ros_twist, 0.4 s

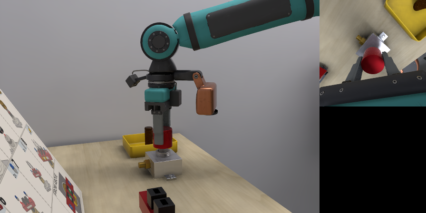R 411 -351 88, 0 1 -100, -84 -54 -1, 46. Camera 873 197 301, -63 -75 -19, -77 64 -2

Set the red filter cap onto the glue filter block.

twist: {linear: {x: -0.001, y: 0.000, z: -0.031}, angular: {x: 0.00, y: 0.00, z: 0.00}}
gripper: {position: 0.036}
